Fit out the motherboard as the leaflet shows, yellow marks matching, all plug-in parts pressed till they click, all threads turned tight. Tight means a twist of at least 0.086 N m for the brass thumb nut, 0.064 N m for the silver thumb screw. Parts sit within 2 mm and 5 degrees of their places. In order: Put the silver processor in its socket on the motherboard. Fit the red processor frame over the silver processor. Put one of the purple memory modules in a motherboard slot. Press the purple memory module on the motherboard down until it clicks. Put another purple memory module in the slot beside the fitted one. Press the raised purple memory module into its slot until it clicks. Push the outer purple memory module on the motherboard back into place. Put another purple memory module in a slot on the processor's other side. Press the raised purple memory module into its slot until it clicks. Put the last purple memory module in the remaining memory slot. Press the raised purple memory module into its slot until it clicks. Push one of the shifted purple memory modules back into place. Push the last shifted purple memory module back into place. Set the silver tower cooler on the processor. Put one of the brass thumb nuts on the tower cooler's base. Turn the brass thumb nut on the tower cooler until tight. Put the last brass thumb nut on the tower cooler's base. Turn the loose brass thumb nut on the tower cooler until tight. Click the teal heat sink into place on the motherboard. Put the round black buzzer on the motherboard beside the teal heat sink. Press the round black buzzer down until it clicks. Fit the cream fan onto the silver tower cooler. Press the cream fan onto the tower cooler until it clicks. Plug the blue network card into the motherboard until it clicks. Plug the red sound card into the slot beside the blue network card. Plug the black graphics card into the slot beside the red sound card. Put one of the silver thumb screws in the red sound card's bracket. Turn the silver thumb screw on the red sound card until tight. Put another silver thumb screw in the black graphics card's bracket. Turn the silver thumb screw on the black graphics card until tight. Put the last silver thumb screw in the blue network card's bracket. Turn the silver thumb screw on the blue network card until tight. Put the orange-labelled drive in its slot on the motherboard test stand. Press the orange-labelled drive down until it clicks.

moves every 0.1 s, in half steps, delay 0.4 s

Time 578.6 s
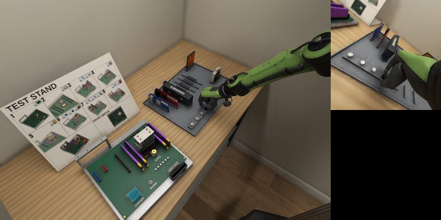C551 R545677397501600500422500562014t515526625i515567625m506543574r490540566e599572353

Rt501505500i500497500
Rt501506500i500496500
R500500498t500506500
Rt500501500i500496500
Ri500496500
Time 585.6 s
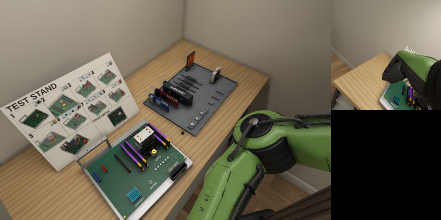C551 R463633246476597507411475539000t515542624i517554626m506544569r490541560e541578292

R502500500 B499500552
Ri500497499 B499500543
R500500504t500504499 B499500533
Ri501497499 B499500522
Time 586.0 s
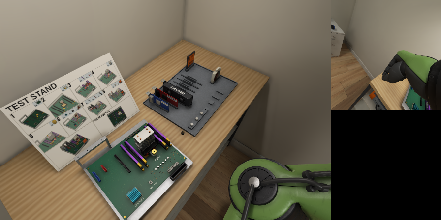C551 R470633207475597502405475519000t515542624i517554626m506544569r490541560e536578269

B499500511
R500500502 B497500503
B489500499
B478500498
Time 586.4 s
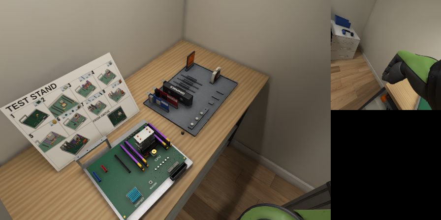C551 R478633185475597499403475506000t515542624i516554626m506544569r490541560e534578255

B467500498
B458500498
B449500497
B442500497
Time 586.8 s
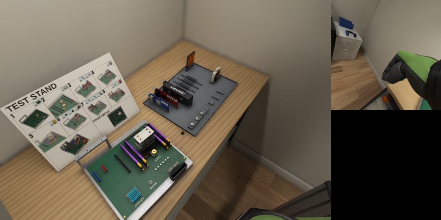C551 R479633183474597499403475504000t515542624i517554626m506544569r490541560e535578255

B437500497
Rt500503499 B433500496
B431500496
B431500496
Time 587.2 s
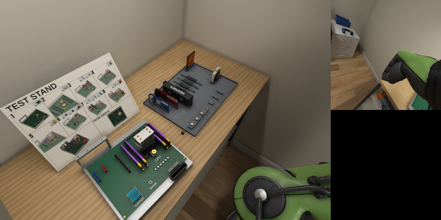C551 R481633202474597498403474505000t515542624i517554626m506544569r490541560e537578272

B434500496
B438500496
B444500497
B451500497
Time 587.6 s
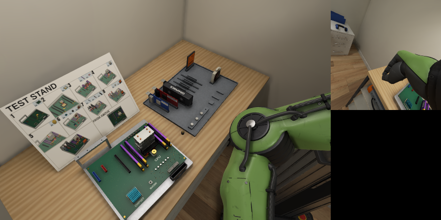C551 R485633231474597499403475506000t515542624i517554626m506544569r490541560e542578301

B460500498
B470500498
B480500499
B491500499
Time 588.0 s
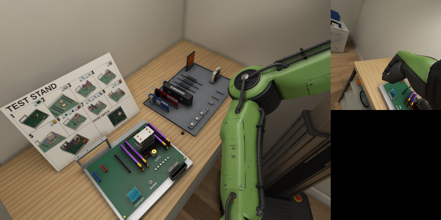C551 R490633259474597499404474507000t515542624i517554626m506544569r490541560e547578328

B498500495
B501500485
B501500471
R500500504 B500500458
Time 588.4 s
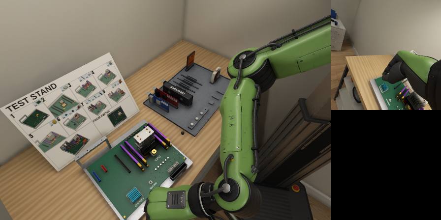C551 R492633274474597499404474507000t515542624i517554626m506544569r490541560e549578343

R500500508 B500500446
R500500506 B500500437
B500500431
Rt500503498 B500500426
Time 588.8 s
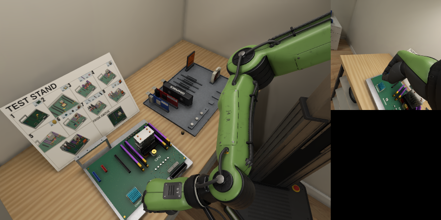C551 R489633280474597500404474511000t515542624i517554626m506544569r490541560e550578348

B500500423
B500500422
B500500424
R502498502 B500500428
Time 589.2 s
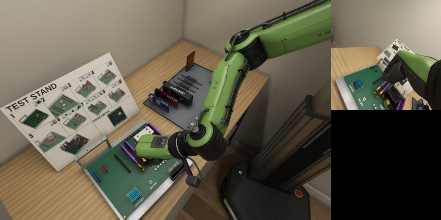C551 R481633313475597505408474528000t515542624i517554626m506544569r490541560e553578368

B500500434
R500498498 B500500442
B500500451
B500500463
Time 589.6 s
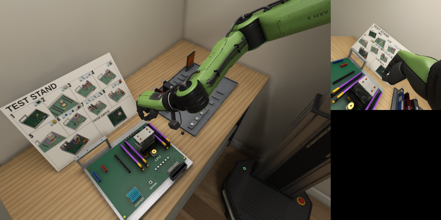C551 R480633355476597510416474549000t515542623i517553626m506544569r490541560e562578391

B500500475
R500498498 B500500489
R498498496
hold
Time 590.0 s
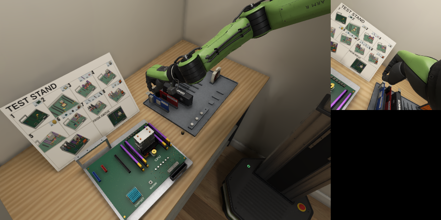C551 R485633386478597514426474562000t515542623i517553626m506544569r490541560e572578408

R500500498
hold
hold
R490492496504486502500
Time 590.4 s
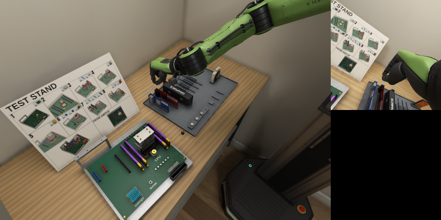C551 R487633394479597515429474566000t515542623i517553626m506544569r490541560e576578412

R479484489506470502500t501500500i500500499m500500501r500500501
R475480487508464504500t500492501i499508500m500500503r500499503
R477482487510464502500t500485501i498514501m500500505r500499505
R479482485510464502500t500485500i498513500m500500505
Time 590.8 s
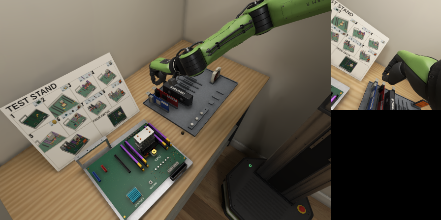C551 R487633393479597515429475566000t515542623i517553626m506544569r490541560e576578411

R481484481510464502500t500491500m500500502
R483484479508464504500m500500501r500500501
R487484477510464504500
R489484479510466502500
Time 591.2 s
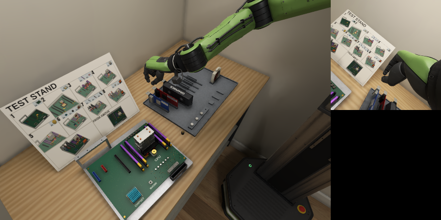C551 R482629391474595515416470546002t515535624i517561626m506543572r490540563e575574415

R491486478510466502500t500501500
R493488478510464502500
R495488476510464502500
R497488476512466503500
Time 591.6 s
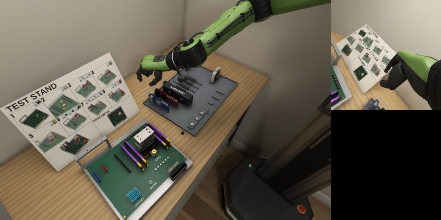C551 R478626387468594514409466523015t515526624i515568625m507543574r490540566e574569418

R501490476512466503500
R503490474512464503500
R505492474510464502500
R505492476510466504500
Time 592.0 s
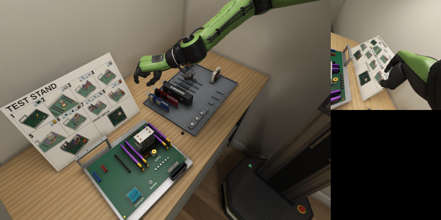C551 R476623382462592512408462493014t515526624i515568625m507543574r490540566e573564421

R509494476512466505500
R511494477512466505500
R513496477512466503500
R515496479512466505500
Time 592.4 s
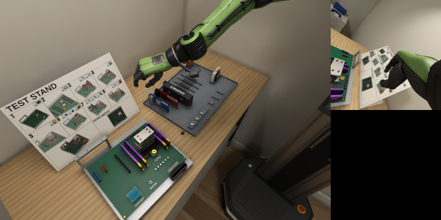C551 R476621376457590510414462466014t515527624i515568625m507543574r490540566e572560423

R517496479512464505500
R517496479510464504500
R519498481510466502500
R523498483510466502500
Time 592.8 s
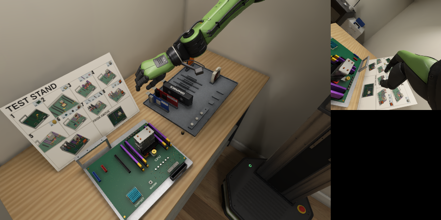C551 R478620371452587506426464443014t515527624i515568625m507543574r490540566e571556424

R523498483512464505500
R525500485512464505500
R527502487510466504500
R527500487510466504500
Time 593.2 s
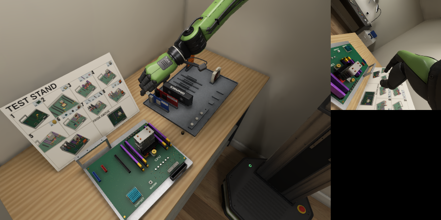C551 R482619367448586500445467423014t515527624i515568625m507543574r490540566e570551425

R529500489510466504500
R528502491510464504500
R530502491510464504500
R530502493510466504500
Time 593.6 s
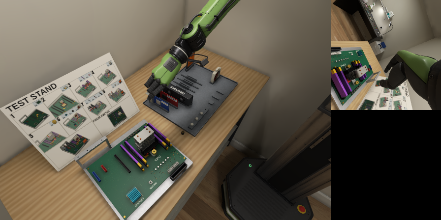C551 R487619363446584494468473409014t515527624i515568625m507543574r490540566e568546426

R530500495508466504500
R532502500508464504500
R532504502508464504500
R532504502508464504500
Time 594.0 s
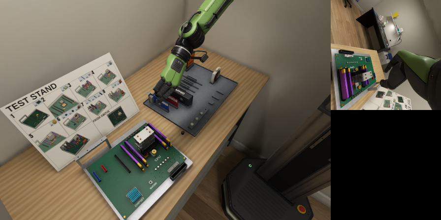C551 R493620361446583486494479402014t515527624i515568625m507543574r490540566e566541425

R532504504508464504500
R532502506508464504500
R532502508508464504500
R532502510508466504500
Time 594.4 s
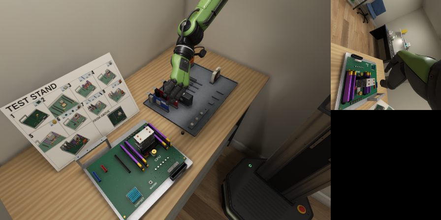C551 R500620360447582477520485403014t515527624i515568625m507543574r490540566e564536424

R529502511508464504500
R529502513506464504500
R527504515506464502500
R525504515506464502500
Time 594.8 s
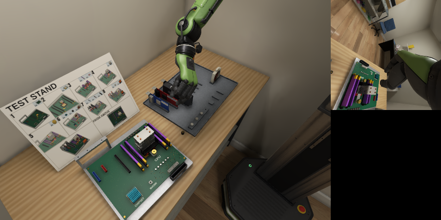C551 R506621361452581467545491411014t515527624i515568625m507543574r490540566e561532422

R523504515506466502500
R516502509504478502500
hold
R502498500500500500500
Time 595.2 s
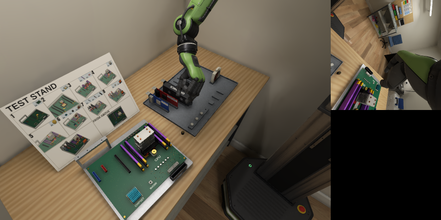C551 R512621363457581460565497424014t515527624i515568625m507543574r490540566e557527418

hold
R500500500
R500504500
R500514500e500514500
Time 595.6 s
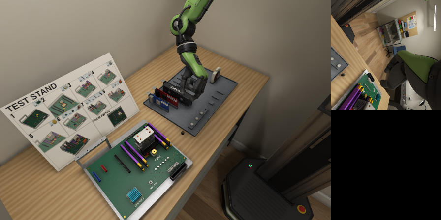C551 R516622365464582455579500438014t515527624i515568625m507543574r490540566e554525415

R500526500e500526500
R500536500e500536500
R498544498e500540500
R498554498e500546500
